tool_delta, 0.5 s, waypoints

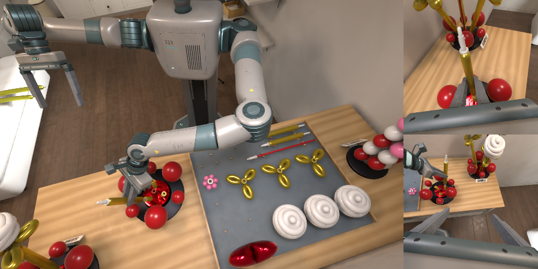R -532 486 447, 1 87 -50, -100 0 -2, 128. L -316 704 158, -40 82 -41, -71 0 70, 20. Base. Camera 882, -5 85 52, 100 6 0

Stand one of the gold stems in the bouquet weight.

R500500500 L482500513500500500497 B500500500
